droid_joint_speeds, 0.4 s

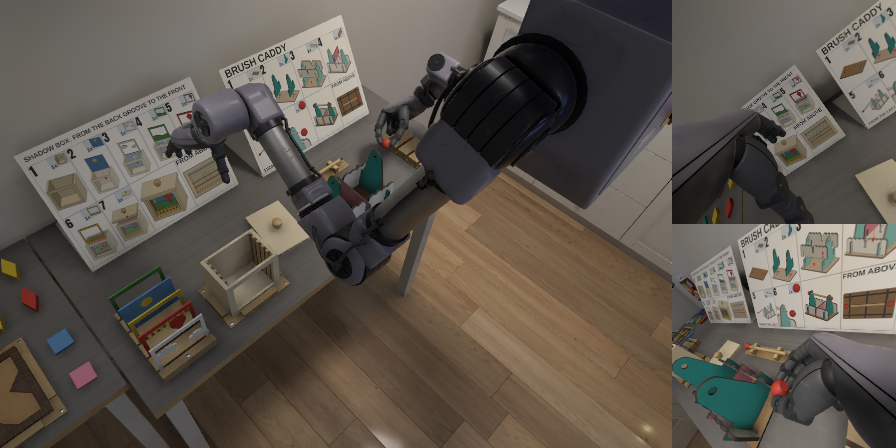R joints 7 8 83 58 -77 6, 441 -144 931, -39 74 -54, 91 24 -33, 16, tips 15 32 123, 22 64 125, 5 61 125, -12 43 56, -28 40 51. L joints 14 12 107 12 -83 3, 540 330 1090, 0 0 -100, -100 0 0, 96, tips 15 12 123, 26 -105 124, 5 -106 125, -16 -106 122, -40 -102 103. Torso joints 729. Base. Camera -137 674 1828, 41 -46 -79, -70 -72 5

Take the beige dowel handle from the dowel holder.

[-0.30, 0.08, 0.25, 0.30, 0.20, 1.02, 1.00, 0.000, 0.000, 0.000, 0.000, 0.000, 0.000, 0.000, 0.000, 0.000, 0.000, 0.000, 0.000, 0.000, 0.000, 0.000, 0.00, 0.00, 0.00, 0.00, 0.00, 0.00, 0.00, 0.000, 0.000, 0.000, 0.000, 0.000, 0.000, 0.000, 0.000, 0.000, 0.000, 0.000, 0.000, 0.000, 0.000, 0.000, 0.000, 0.000, 0.000, 0.000]
